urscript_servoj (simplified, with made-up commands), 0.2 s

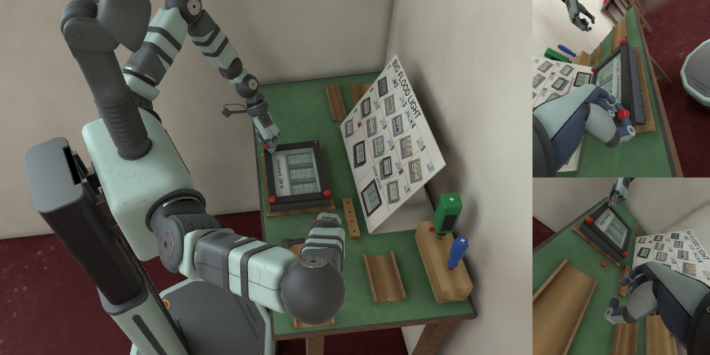R joints 147 57 9 137 14 5 -84, 372 -201 892, 0 0 -100, 62 78 0, 16, tips 14 19 91, 14 59 92, 6 36 62, -8 34 55. L joints 125 28 1 111 -21 -19 -100, 419 193 830, 1 0 -100, -12 99 0, 6, tips 14 -25 90, 15 -50 91, 5 -37 56, -8 -35 49. Torso joints 711. Base. Camera 39 -706 1869, 24 59 -77, 88 -46 -8
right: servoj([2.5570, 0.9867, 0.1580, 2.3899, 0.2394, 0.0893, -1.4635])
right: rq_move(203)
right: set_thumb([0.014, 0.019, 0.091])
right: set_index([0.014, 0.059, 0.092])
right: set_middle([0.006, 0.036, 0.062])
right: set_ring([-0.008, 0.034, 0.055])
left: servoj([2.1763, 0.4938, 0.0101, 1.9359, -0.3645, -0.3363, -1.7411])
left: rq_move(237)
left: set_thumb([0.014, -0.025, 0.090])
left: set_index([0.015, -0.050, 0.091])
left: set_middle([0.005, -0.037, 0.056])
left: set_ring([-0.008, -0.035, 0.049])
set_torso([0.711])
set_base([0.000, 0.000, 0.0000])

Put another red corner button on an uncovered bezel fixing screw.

right: rq_move(204)
right: set_index([0.014, 0.060, 0.092])
right: set_middle([0.006, 0.037, 0.061])
right: set_ring([-0.008, 0.034, 0.056])
left: servoj([2.1751, 0.4927, 0.0108, 1.9362, -0.3642, -0.3351, -1.7405])
left: rq_move(249)
left: set_thumb([0.015, -0.027, 0.089])
left: set_index([0.016, -0.047, 0.091])
left: set_middle([0.005, -0.037, 0.057])
set_base([0.000, 0.000, 0.0003])
